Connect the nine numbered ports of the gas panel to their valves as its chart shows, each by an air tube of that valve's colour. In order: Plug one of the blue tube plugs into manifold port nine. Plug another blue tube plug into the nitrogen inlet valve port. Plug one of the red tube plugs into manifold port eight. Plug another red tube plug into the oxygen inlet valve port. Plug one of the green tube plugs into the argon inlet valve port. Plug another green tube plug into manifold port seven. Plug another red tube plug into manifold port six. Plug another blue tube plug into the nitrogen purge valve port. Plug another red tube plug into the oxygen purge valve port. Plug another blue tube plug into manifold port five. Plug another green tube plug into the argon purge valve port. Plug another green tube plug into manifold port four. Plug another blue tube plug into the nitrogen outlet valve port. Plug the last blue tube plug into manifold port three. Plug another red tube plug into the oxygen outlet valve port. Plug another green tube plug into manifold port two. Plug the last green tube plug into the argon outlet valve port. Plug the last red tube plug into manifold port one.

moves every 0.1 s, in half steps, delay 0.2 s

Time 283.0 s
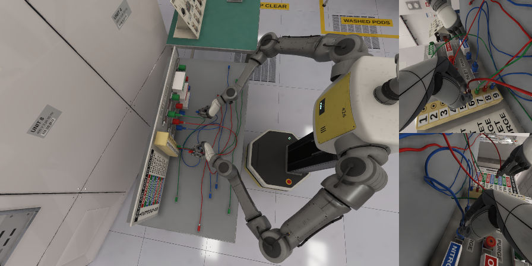C572 R474758367416550521476501403000t516538634i519561636m507548568r489547560e578704441 L466739303414550504496500400000t517461633i517437634m507452567r489453560e550695202

R466506505t503524491 L457510510t501481493
R484502504500498500500t502521493i503478491 L479504503500502500500t501481493
Rt501514496i502485495 Lt501485495i503516494
Rt501512497i502487496 Lt500491497i502509497
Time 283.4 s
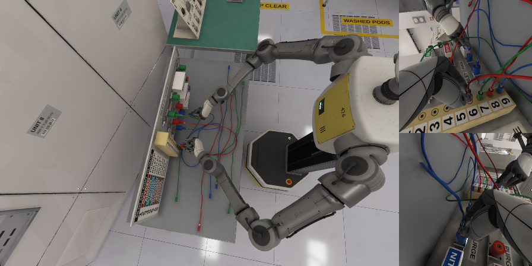C572 R463761366414550514484500401001t516538634i517561636m507548568r489547560e575708434 L454741310415550513485500401000t517461633i517437634m507452567r489453560e543694211

Rt501512496 Lt500494498i501507498
R500498500t501513496 Lt500493498
Rt501513496i502486495 L500498500t500493498
R497496499 L497498502t500492498
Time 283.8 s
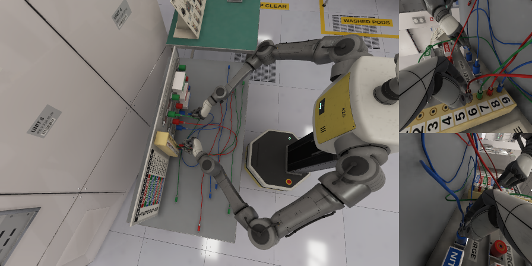C572 R463761366414550514484500401002t516537635i517561636m507548568r489547560e575709434 L453742310415550514484500401001t517461633i518437635m507452567r489453560e542694211

R493496499 L495498503501502502500t500492498
R489496501 L491498505t500492498i501508498
R489496501 L490498503t500492498
R491496500 L490498503t500492497i501509497
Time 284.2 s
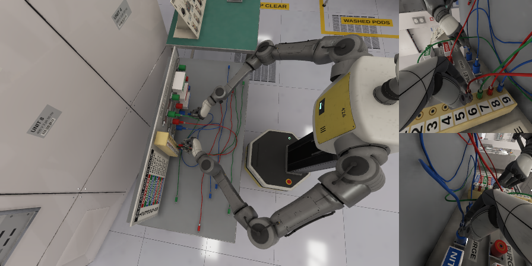C572 R462761366414550514484500401002t516537635i517561636m507548568r489547560e574709433 L453742310415550514484500401002t517462634i517437635m507452567r489453560e542694212

R492498502 L494498501t500491497
R493498504 L494498501t501491497i502510497
R493498504 L491498500t501488497i502512496
R491498505t502515495i503484494 L488500500t501486496i503515495
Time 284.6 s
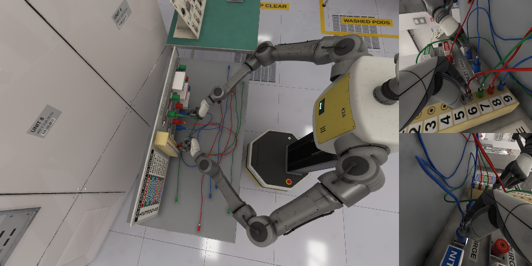C572 R459761366414550514484500401002t516537635i517561636m507548568r489547560e573709432 L450742311415550515483500401001t517461633i517437635m507452567r489453560e541694213

R491500505t502518494i503482493 L489500497t501484495i503517494
Rt502520493i503480492 L490498499t501482493i503519492
Rt502523492i504478491 Lt502480492i503521491
Rt503525491i505476490 Lt502480492
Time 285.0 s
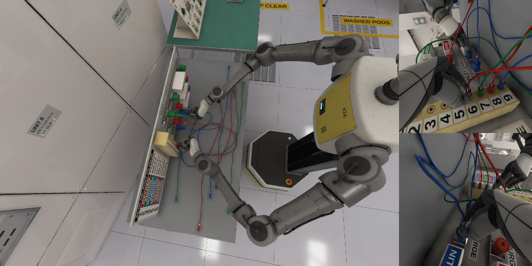C572 R459761367414550514484500401001t516537635i517560636m507548568r489547560e573709431 L450742311415550515483500401000t517461633i518437635m507452567r489453560e540694214

Rt503526491i505475489 L494500501t502480493i501521491
Rt503525491 Lt502481493
Rt503525491 Lt502481493
Rt503525491 Lt503480493
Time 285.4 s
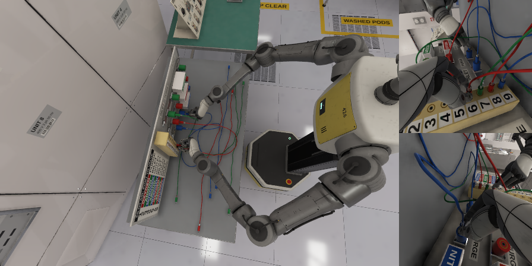C572 R458761367414550514484500401001t516537635i517560636m507548568r489547560e573709431 L449741310415550515483500401000t517460633i521438635m507452567r489453560e540694214

Rt503525491 Lt503480493i504520492
Rt503525491 L495498498t504471487i506528486
Rt503525491 L497498499t504469485i505531484
Rt503525491 L498498501t504469486
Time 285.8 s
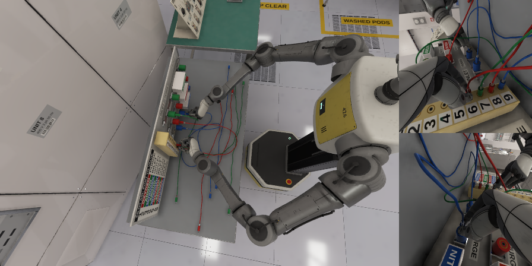C572 R458761367414550514484500401001t516537635i517560636m507548568r489547560e573709431 L449742311415550515483500401000t517461634i518438635m507452567r489453560e540694214

Rt503525491 L498496501t504469485
Rt503525491 Lt504469485
R494498506500502500500t503525491 L498496501t504469485
Rt503525491 L498496501t504469486
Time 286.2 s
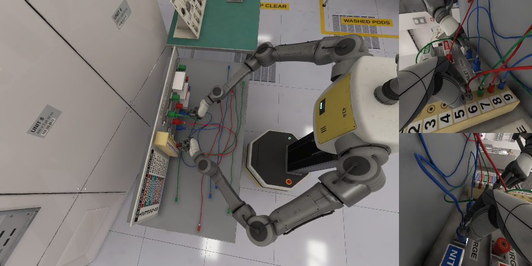C572 R458761367414550514484500401001t516538635i517560636m507548568r489547560e573709431 L449741311415550515483500401000t517460633i518438635m507452567r489453560e540694214

Rt503525491 Lt504469486
Rt503525491 Lt504469485
Rt503525491 Lt504469485
Rt503525491 Lt504469485
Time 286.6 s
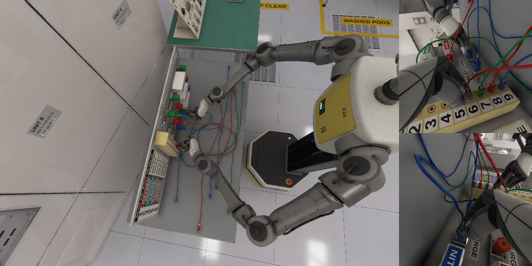C572 R458761367415550514484500401001t516538635i517560636m507548568r489547560e572709431 L449741311415550515483500401000t517460633i517438635m507452567r489453560e540694214

Rt504534485i507466483 L497496499t504469485
Rt504536484i507464481 L497498499t504469486
R491498505t505536483 L495498498t504470486
R490498506t504536483i507464480 L490500499t504469486
R488500507t505536483 L487500501t504469485
R488506507t505536483 L484504500t504470485
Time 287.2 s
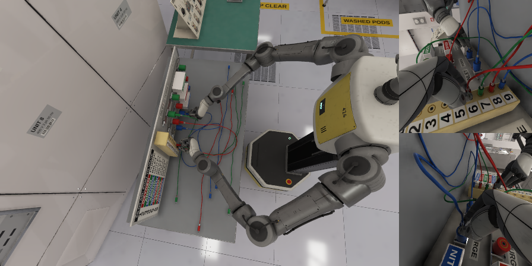C572 R458761367415550514484500401000t516538635i518560636m507548568r489547560e572709431 L449741310415550515483500401000t517460633i517438635m507452567r489453560e540694214

R486508508t505536483 L481506499t504470485
R485504506t505536483i507463480 L480504497t504470486
R486498508t505536483 L480498497t503470486
R486492508t505536483 L481492499t503470486
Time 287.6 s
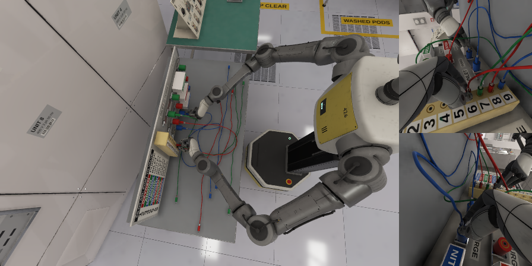C572 R458761367414550514484500401000t516538634i518560636m507548568r489547560e572710429 L449742311415550515483501402000t517460633i518438635m507452567r489453560e540694215

R486490508t504536483 L481490499t504470486
Rt504536483 Lt504470486
R486502508t504536483 L483500498t504470486
R486508508t504536483 L483506498t504470486
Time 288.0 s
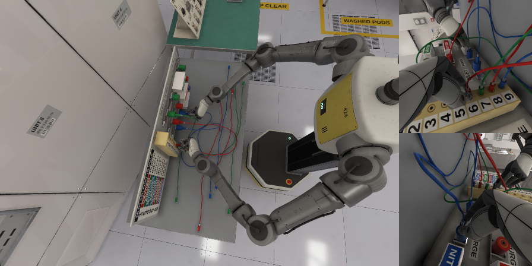C572 R458761367415550514484500401000t516538634i518560636m507548568r489547560e572709430 L449741311415550515483501402000t517460633i518438635m507452567r489453560e539693215

R488510507t504536483 L486508499t504470486
Rt504536483 L487506498t504470486
R491500508t504536483 L487500498t504470486
R491494508t504536483 L487494498t504470486
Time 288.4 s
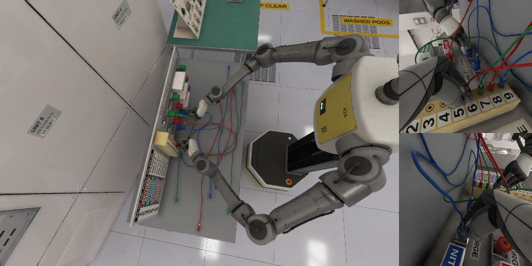C572 R457761367415550514484500401000t516538634i518560636m507548568r489547560e572710429 L448742311415550515483501402000t517460633i518438635m507452567r489453560e539694215

R491492508t504536483 L487492498t503470486
R491492508t504536483 Lt504470486
R491496508t504536483 Lt504470486
R491500505t504536483 L488496500t504470486
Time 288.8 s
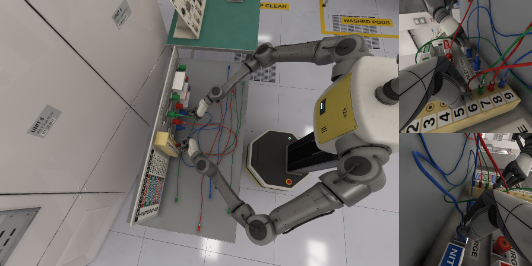C572 R457761367415550514484500401000t516538634i518560636m507548568r489547560e572709430 L448741311415550515483501402000t517460633i518438635m507452567r489453560e539693215

R492502507t504536483 L488498500t504470486
Rt504536483 Lt504470486
Rt504536483 Lt504470486
Rt504536483 Lt504470486
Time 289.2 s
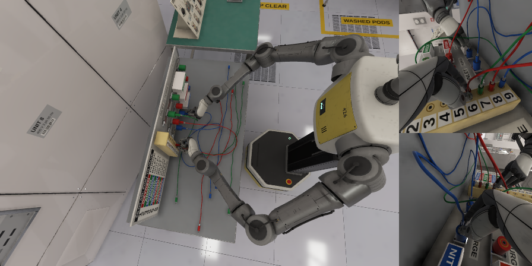C572 R457761367415550514484500401000t516538634i518560636m507548568r489547560e572709430 L448741311415550515483501402000t517460633i518438635m507452567r489453560e539693215

Rt504536483 Lt504470486
R490500506t504536483 Lt504470486
R486500508t504536483 L487498498t504470486
R484498509t504536483 Lt504470486
Rt504536483 Lt504470486
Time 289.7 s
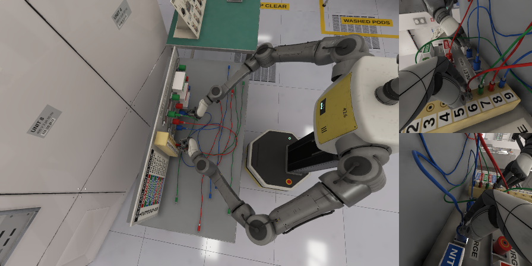C572 R457761367415550514484500401000t516538634i518560636m507548568r489547560e572710430 L448741311415550515483501402000t517460633i518438635m507452567r489453560e539693215

R491500508t504536483 L490498499t504470486
R497500506t504536483 L497496499t504470486
R500498504t504536483 L502496499t504470486
R504498503t504536483 L506496499t504469486
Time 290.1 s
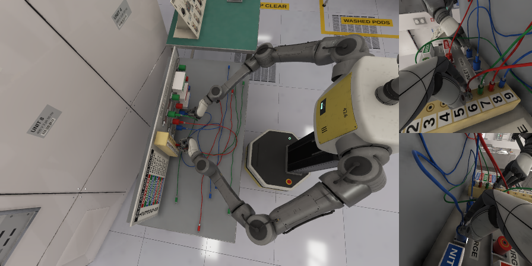C572 R457761367415550514484500401000t517538634i518560636m507548568r489547560e572710429 L448741311415550515483501402000t517460633i518438635m507452567r489453560e539693215

R505498502t504536483 L506496499t504469486
R504498503500500500500t504536483 L506496499t504469485
R504498503t504536483 Lt503472487i505528486
Rt505536483 Lt502477491i504524490
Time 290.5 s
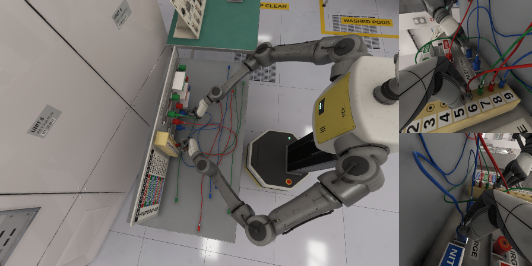C572 R457761367415550514484500401000t516538634i517560636m507548568r489547560e572709431 L448741311415550515483500401000t517460633i518438635m507452567r489453560e540694214

Rt505536483 Lt503474489i505527488
Rt505536483 L503496501t503472487i505528486
Rt505536483 Lt503472488i505529486
Rt505536483 Lt503472487
Rt505536483 L504496500t503472487
Rt504534484i507465481r500499501 Lt502482494i503518493
Rt502522491i504478490m500499503r500498504 Lt500497499i500503499
Rt500503498i500499497m500499508r500497508 L506496499t500501500i499500500
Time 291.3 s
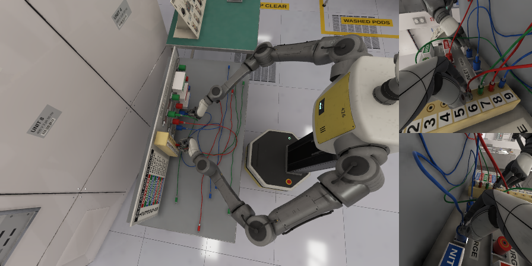C572 R457761367415550514484500401000t516538634i517560636m507548568r489547560e572709431 L448741311415550515483500401000t517460633i518437635m507452567r489453560e540694214

Rt499494500i499508499r500500507 Li499500500
Rt499493500i499509499r500499506 Li500500499
Rt499493500i499508500m500500502r500499504 Lt500501499i500500499
Rt500497500i500503500m500500502 Lt499504499i500497499
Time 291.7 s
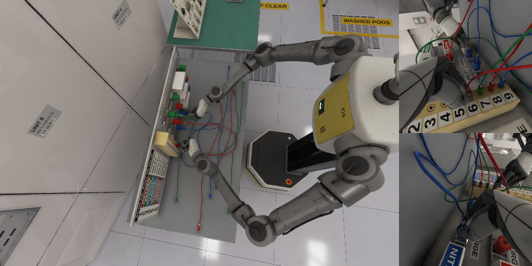C572 R457761367415550514484500401005t516535634i517565635m507547576r489545568e572709431 L448741310415550515483500401003t517462634i517435636m507452567r489453560e540694214

Rm500500502 Lt499506500i500495500m500500502r500502504
Rt500501500m500500502 Lt499505501i499495500m500501507r500501505
Ri500499500m500500502 Li499498501m500501505r500501506
Lm500501508r500501506
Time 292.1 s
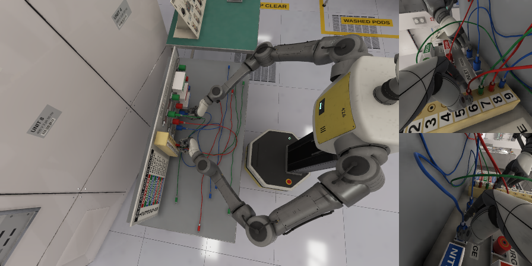C572 R457761367415550514484500401012t515531634i517571635m507547578r489544571e572709431 L449741310415550515483500401008t516466633i517432635m507452568r489454561e540694214

Rm500500501 Lr500501505
R509492500 L509494500m500500505r500501504
R528478496 L528480496r500501502
R546466497500506500500 L544470485500494500500m500500502
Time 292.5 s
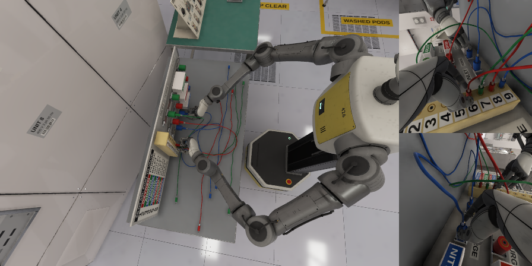C572 R457761367415550514484500401011t515532634i517570635m507547579r489544571e572709431 L449741310415550515483500401011t515469634i516430636m507453578r489456570e540694214

R558466509497518499500 L552470466501482497500
R557476521496530497500 L549478452503472494500
R548488528495536496500 L537486447503468494500
R537496530495538496500 L525496447504466495500
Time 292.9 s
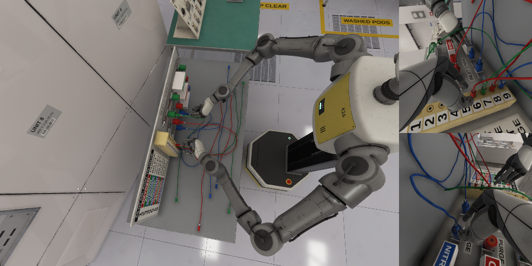C572 R467755369416551521475499403011t515532634i517570635m507547580r489544571e573702438 L457736305414551508492501400011t515469634i516430636m507454580r489457571e544691207

R532500533494540497500 L523500446504464495500
R534500532495540496500 L523500446502464495500
R534498532495538496500 L524498448502464495500
R534498532495538496500e508516493 L524502448503464496500
